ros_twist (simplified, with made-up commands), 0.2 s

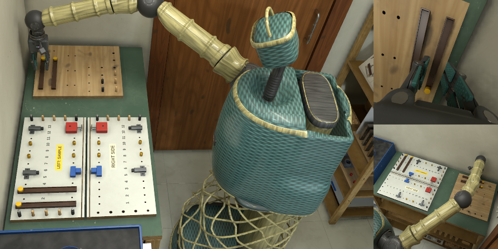R 969 -413 72, -1 1 -100, 99 17 -1, 38. Base. Camera 479 1203 1472, -9 -69 -72, -99 -1 14

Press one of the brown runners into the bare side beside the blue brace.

twist: {linear: {x: 0.001, y: 0.000, z: -0.026}, angular: {x: 0.00, y: 0.00, z: 0.00}}
gripper: {position: 0.038}
cmd_vel: {linear: {x: 0.000, y: 0.000}, angular: {z: 0.00}}
